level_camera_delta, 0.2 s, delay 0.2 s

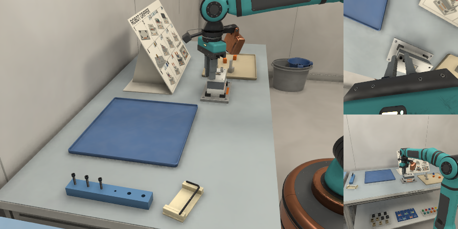R 125 406 1014, 0 100 0, -39 0 92, 21. Camera 495, -1 48 87, 100 2 0

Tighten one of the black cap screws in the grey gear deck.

R500495500500513500501
